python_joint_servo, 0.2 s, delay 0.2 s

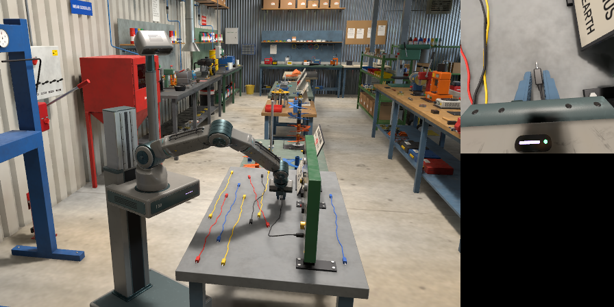R joints -10 65 40 81 -2 39 -86, 506 447 16, -25 51 -82, 90 44 0, 19. Torso joints 512. Base. Camera 1415 -1191 773, -58 77 -28, 80 60 0
arm.servo_j([-0.168, 1.141, 0.701, 1.408, -0.029, 0.674, -1.505])
arm.gripper.move(0.019)
torso.move(0.512)
base.move(0.000, 0.000, 0.000)

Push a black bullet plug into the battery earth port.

arm.servo_j([-0.172, 1.143, 0.698, 1.406, -0.032, 0.666, -1.505])
arm.gripper.move(0.000)
base.move(0.000, 0.000, 0.001)
